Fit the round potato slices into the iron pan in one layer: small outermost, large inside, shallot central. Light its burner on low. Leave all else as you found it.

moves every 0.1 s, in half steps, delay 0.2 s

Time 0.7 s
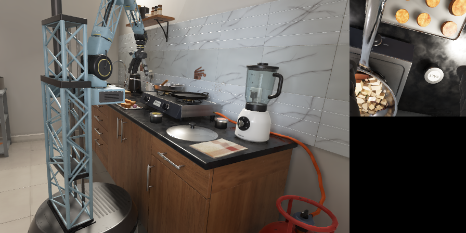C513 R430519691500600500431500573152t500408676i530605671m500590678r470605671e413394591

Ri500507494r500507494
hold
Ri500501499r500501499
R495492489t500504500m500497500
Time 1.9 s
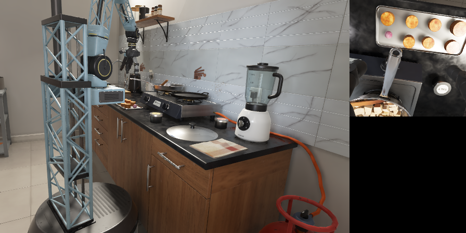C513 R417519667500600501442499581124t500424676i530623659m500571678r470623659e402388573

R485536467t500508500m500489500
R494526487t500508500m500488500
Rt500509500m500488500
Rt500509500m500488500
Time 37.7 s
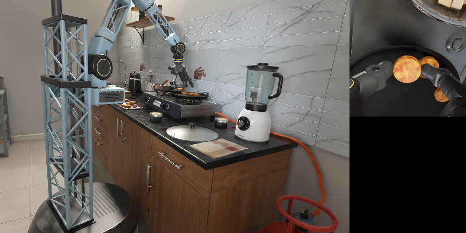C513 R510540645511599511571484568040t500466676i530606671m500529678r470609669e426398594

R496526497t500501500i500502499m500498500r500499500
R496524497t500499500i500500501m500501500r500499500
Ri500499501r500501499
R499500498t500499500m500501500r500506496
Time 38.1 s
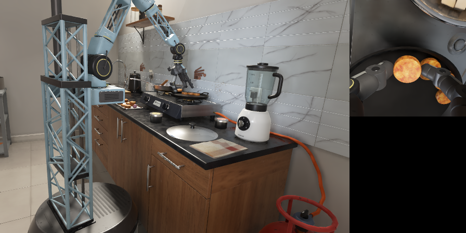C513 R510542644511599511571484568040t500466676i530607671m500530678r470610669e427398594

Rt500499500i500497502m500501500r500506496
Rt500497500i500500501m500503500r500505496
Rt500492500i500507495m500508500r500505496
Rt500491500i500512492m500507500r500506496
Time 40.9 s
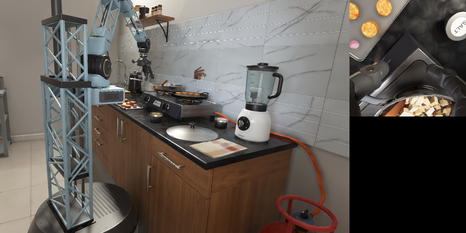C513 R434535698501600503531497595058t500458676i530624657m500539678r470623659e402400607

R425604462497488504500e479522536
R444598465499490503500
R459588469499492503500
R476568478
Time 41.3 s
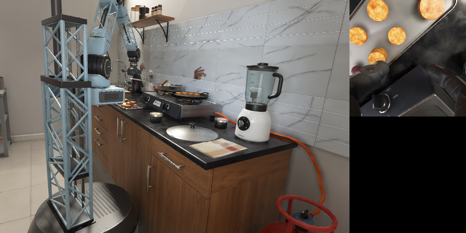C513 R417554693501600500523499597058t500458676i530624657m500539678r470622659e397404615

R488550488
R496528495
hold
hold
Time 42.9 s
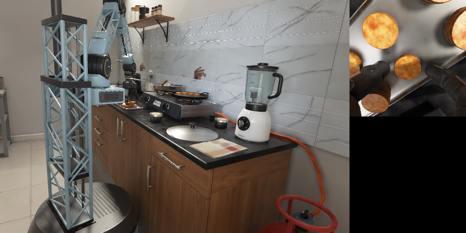C513 R411579689500600500520500598054t500460675i530624658m500537677r470621660e397413628

R499510498t500503501m500497501
R499506498t500507501m500494501
R499504498t500510501m500490501
Rt500503500i500500499m500496500r500503497
Rt500506498i500496503m500492498r500499500
R500506500t500507498i500493506m500492498r500496503
Ri500494505r500495504
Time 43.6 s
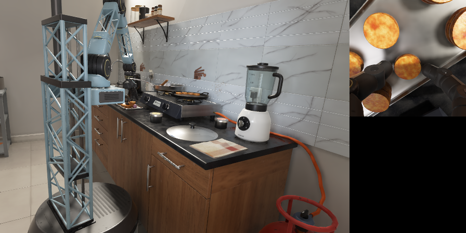C513 R410578689499600500520500598044t500464676i530623658m500531678r470620661e397413628

Ri500496503r500497502
Ri500497502r500499501
Ri500497502m500496499
Rr500501499
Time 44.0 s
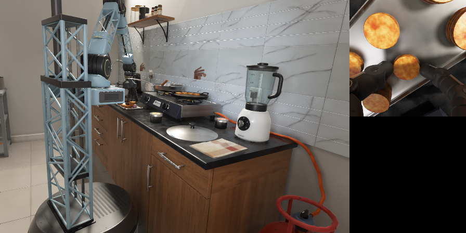C513 R410579689499600499520501598040t500466675i530614666m500529677r470612668e397413628

hold
R500500500
R500494500
R500484500
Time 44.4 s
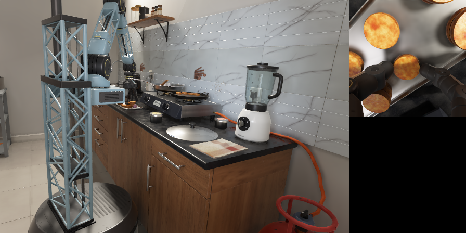C513 R410579689499600499520501598040t500466675i530608670m500529677r470609670e397413628

R501468502
R504440505
R512414512502502499500i500503498m500494499
R527388520
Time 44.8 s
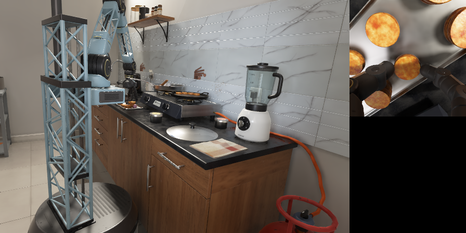C513 R411576689500600500519500598039t500467675i530608670m500529677r470606671e397412626

R545380530504504500500
R563380535505504502500
R574386531507506501500
R585394522507506501500
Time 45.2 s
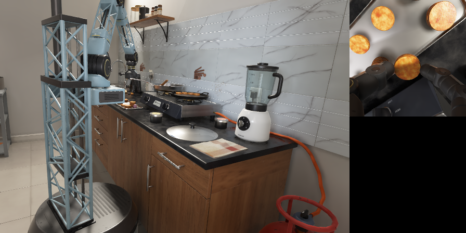C513 R415556693500600502521498598039t500467675i530610669m500529677r470606671e398404614

R596404508507508501500
R607414492507508501500
R614424475507508501500e523480454
R616436459509506500500
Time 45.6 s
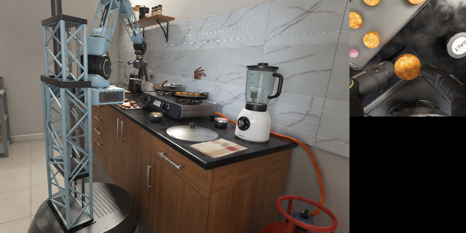C513 R431534697499600507525493597039t500467675i530610669m500529677r470606671e403398604

R617446447509506500500
R618456436509508500500
R618464431509508500500
R616470428509508500500
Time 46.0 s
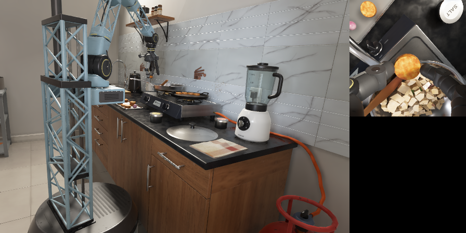C513 R454521690499599513529488595039t500467675i530610669m500529677r470606671e408394594

R616476423509508500500
R614484418509508500500
R609490413509506500500
R604498407508506498500
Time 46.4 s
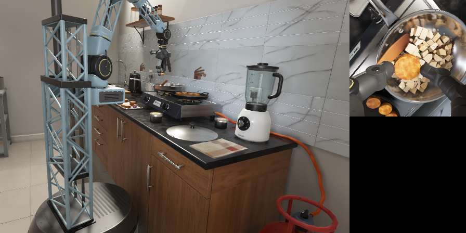C513 R477514676499598520535482592039t500467675i530610669m500529677r470606671e413392585

R595508400508506498500
R574522390506506499500e515498475
R552540385506506499500e510496475
R524564391506506499500
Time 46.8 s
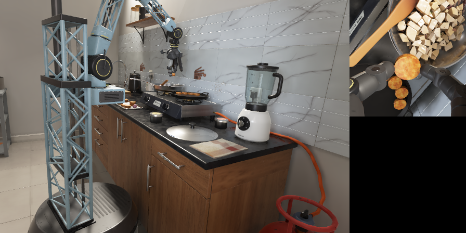C513 R498514658500597526538476589039t500467675i530610669m500529677r470606671e418391579

R504580410
R492586440503502501500
R492578468502502499500
R494562487
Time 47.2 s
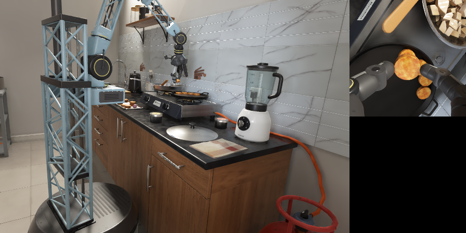C513 R505525637501595531542472586039t500467675i530610669m500529677r470606671e421391575

R497540495
R498518501
hold
R499500498
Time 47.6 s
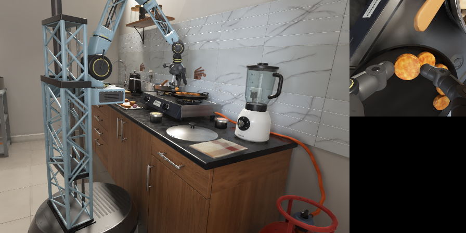C513 R504538633502595532542471586039t500467675i530610669m500529677r470606671e426393577

hold
Rt500503500
R500510500496506502500t500501500m500497499r500502499
R501522502491516504500t500500499m500501500r500501500
R499524503491516504500t500500499
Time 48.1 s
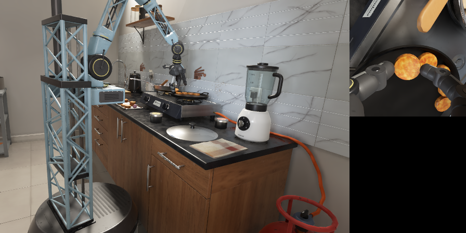C513 R504538633502595531542471586039t500467675i530610669m500529677r470606671e427393578

Rt500499500m500501500
Rm500501500
R502498499500502500500t500498500m500502500
R500500500t500494500i500503498m500506500r500504497
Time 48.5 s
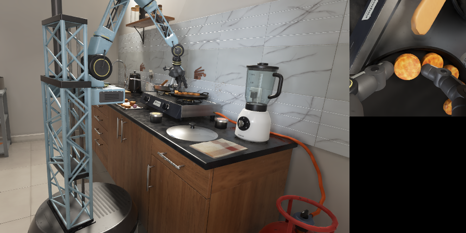C513 R503542633502596527550476583042t500466675i530610669m500531677r470606672e428394581

Ri500507494m500506500r500508494
Ri500506495m500505500r500515489
Ri500505496
R500488500t500498500i500506495m500503500r500510492
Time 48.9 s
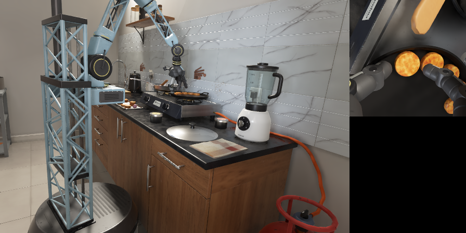C513 R503542633502596527551476583050t500462675i530612668m500535678r470606671e428394581

R498460501i500514489r500505496
R487424501499498498500i500511491r500505496
R470392503496494495500i500510491r500509492
R445380501492490493500i500505496r500505496
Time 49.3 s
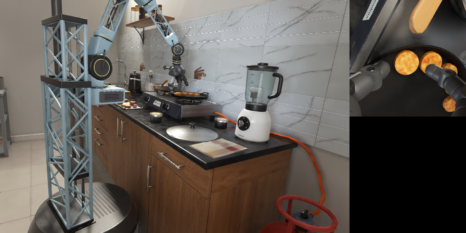C513 R503539633502596527550476583056t500460675i530615666m500539678r470617664e426393580

R419390502489488490500i500504496r500504496
R395412507486486489500
R376436514485486487500i500502498
R366456521487484486500
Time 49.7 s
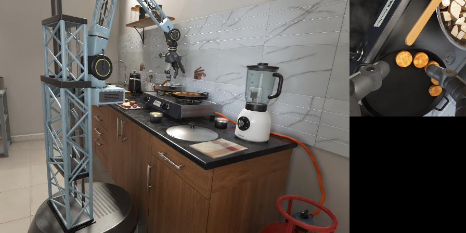C513 R494518633506597523545477586057t500459675i530623659m500539678r470623659e409387565

R360470526486482484500
R359480533486482484500
R359492540488480484500
R362500545487480482500
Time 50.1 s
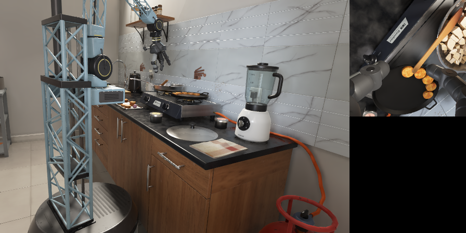C513 R468508636514598515533481593057t500459675i530625656m500539678r470625657e395385547

R363508547489478481500
R365518552489478481500
R368530553491478480500
R373544555491478480500
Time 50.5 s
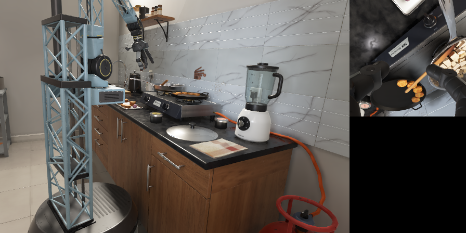C513 R441507644526596509518486597057t500459675i530625657m500539678r470625657e391386543

R381560556493478481500
R395576554493480481500
R417588548494482483500
R438596542497482484500
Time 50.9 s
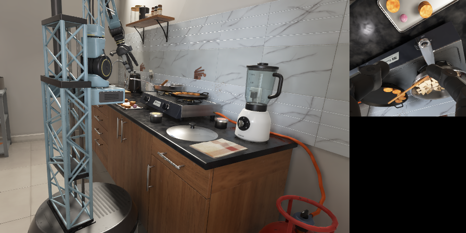C513 R417515655539592507501491600057t500459675i530625657m500539678r470625657e392385556

R465602539498482486500
R488608535499484487500
R513616532499486487500
R533620529500486487500
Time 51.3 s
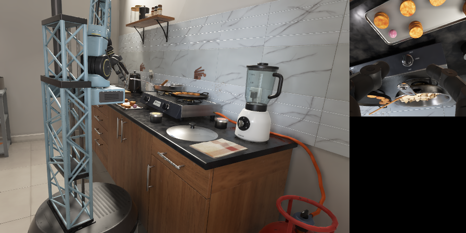C513 R404533664549587510488496599057t500459675i530625657m500540678r470625657e394390582

R546612523501488488500
R551596518501490493500
R545570512500494496500
R537548507
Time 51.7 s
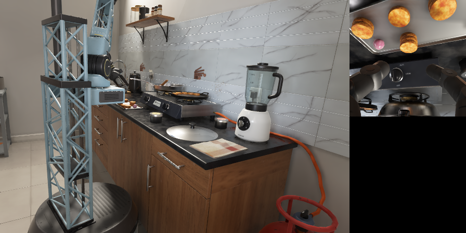C513 R408556670556582513479499598057t500459675i530625657m500540678r470625657e393400608

R524526504
hold
hold
hold
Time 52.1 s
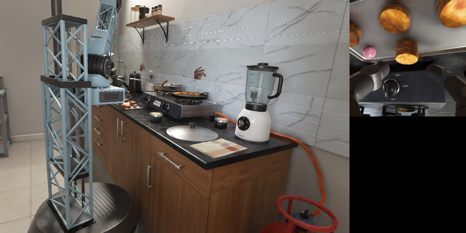C513 R415567673557581514477499597057t500459675i530625657m500540678r470625657e394406619

R502500499
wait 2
R506510499t500503501m500497501
R512526501t500507501m500493501
R517536503t500510500m500490500
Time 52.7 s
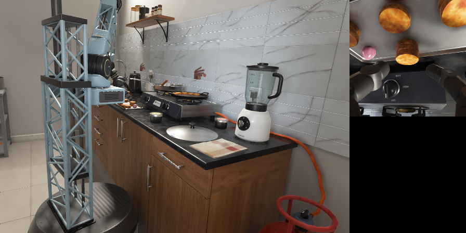C513 R415567672557581515477499597057t500459675i530625657m500540678r470625657e394406619

R518534505t500501500m500498500
R514522502t500504499i500496503m500493498r500496503
Rt500502500i500499500m500498500r500500501
Rt500505500i500501500m500495500
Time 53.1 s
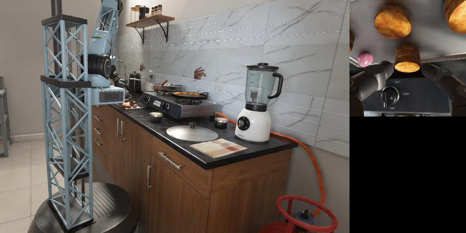C513 R418573673557581514477499597043t500466676i530625657m500532678r470625657e395410624

R500500500t500501500m500499500
Rt500503499i500498502m500494498r500496503
Ri500493506r500493506
Rt500505499i500493506m500493499r500492506
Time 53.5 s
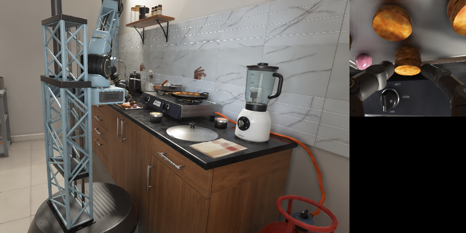C513 R419574673557581515477499597041t500467676i530625657m500531678r470624657e395411625

R497494499i500492506r500492506
R484474494i500492506r500492506
R466448489i500492506r500492505
R448418483502502499500i500492505r500492505
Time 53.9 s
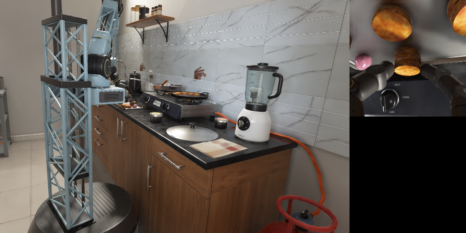C513 R419574673557581514477499597039t500467676i530618663m500530678r470616663e395411625

R437396479502504499500i500492505r500492505
R435384475503506501500
R443378472501508502500i500495503r500496503
R456374468501510502500
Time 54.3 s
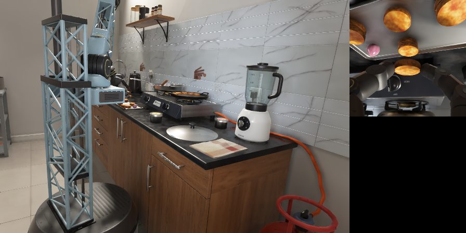C513 R410560670557581515477498597039t500468676i530608669m500530678r470607670e392402611

R473374462500510500500
R504378456502510499500
R533388453502512499500
R569404454503512501500
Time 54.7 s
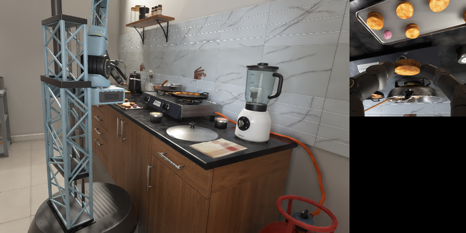C513 R401535664557581513482496598039t500468676i530603672m500530678r470603672e391391587

R596420455502512499500
R616438461502512499500
R626452467502514499500
R630468472502514499500
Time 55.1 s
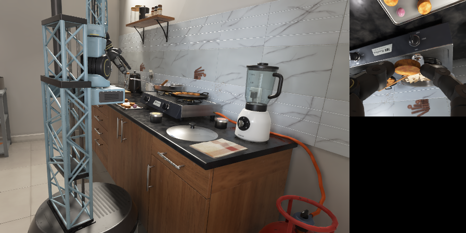C513 R412516655557581511489494599039t500468676i530603672m500530678r470603673e392386561

R634478475504512498500
R635486476504512498500
R636492478504512498500
R637498482503512496500
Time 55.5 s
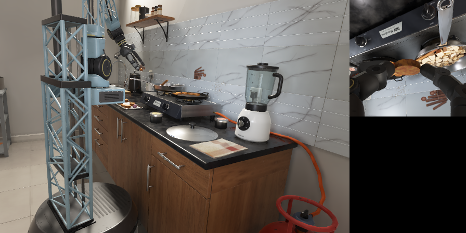C513 R437508649558581508498492600039t500468676i530603672m500530678r470603673e392385550

R637502482503512496500
R637506482504512498500
R638510484505512497500
R638516484505512497500
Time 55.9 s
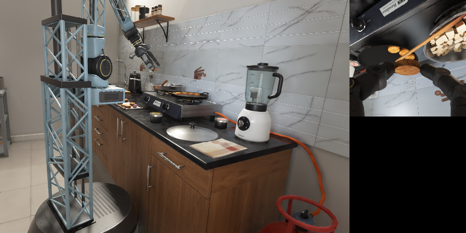C513 R464508644558581504506490599039t500468676i530603672m500530678r470603673e394385552

R637520486503512496500
R635524487503510496500
R635528487503510496500
R634530488504510498500
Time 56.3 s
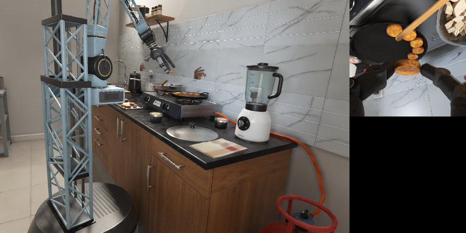C513 R491510641559581502515487598039t500468676i530603672m500530678r470603673e401386562

R634534488504508498500
R632540489504508498500
R627548489503508496500e571532575
R619558490503506496500e571538577
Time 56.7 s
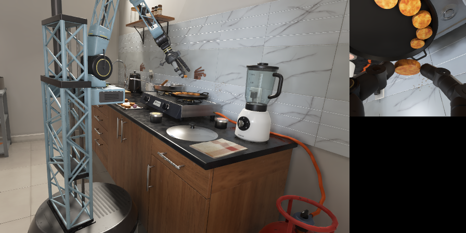C513 R517516639559581499522485597039t500468676i530603672m500530678r470603673e413389574

R607566492503506496500
R583570492
R556570498502502499500
R529560500
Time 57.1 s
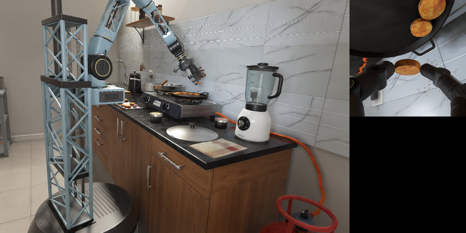C513 R541526636560580497526484595039t500468676i530603672m500530678r470603673e427396588

R512546501
R503526501
hold
hold
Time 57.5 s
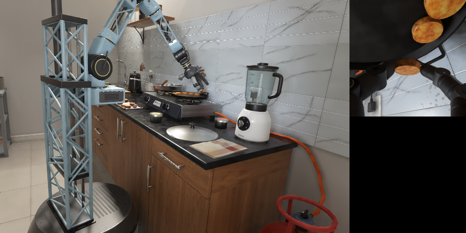C513 R549538635560580497528483595039t500468676i530603672m500530678r470603673e435403598

hold
R494502507
R492504511
R491504509
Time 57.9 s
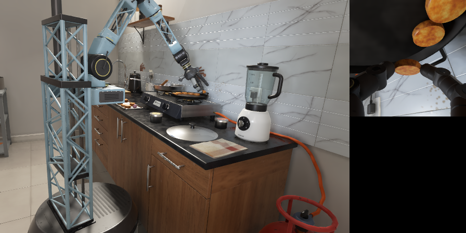C513 R549539635560580497527483595039t500468676i530603672m500530678r470603673e435403599

hold
hold
R500500500
hold
